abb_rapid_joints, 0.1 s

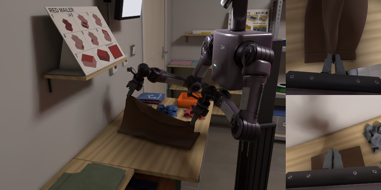R joints 11 24 -8 105 12 -91 38, 563 -362 986, 41 -36 -84, -67 -75 0, 3. L joints 16 22 -94 124 51 -84 2, 237 -70 896, 30 -27 -91, -67 -74 0, 8. Torso joints 805. Base. Camera 692 1219 1512, -13 -94 -32, -99 14 -2
T_ROB_R: MoveAbsJ [11.3,24.2,-7.8,105.3,12.1,-91.5,38.2], vmax, fine, tool0;
T_ROB_R: g_MoveTo 3.0;
T_ROB_L: MoveAbsJ [16.0,22.1,-93.8,124.0,51.1,-84.1,2.1], vmax, fine, tool0;
T_ROB_L: g_MoveTo 8.2;
Set_torso [805.3];
Set_base [0.0,0.0,0.0];

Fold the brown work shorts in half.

T_ROB_R: MoveAbsJ [10.5,23.4,-6.6,105.5,12.0,-91.0,37.4], vmax, fine, tool0;
T_ROB_R: g_MoveTo 5.7;
T_ROB_L: MoveAbsJ [15.9,22.0,-94.1,123.7,51.1,-83.9,2.2], vmax, fine, tool0;
T_ROB_L: g_MoveTo 5.4;
Set_base [0.0,0.1,0.0];
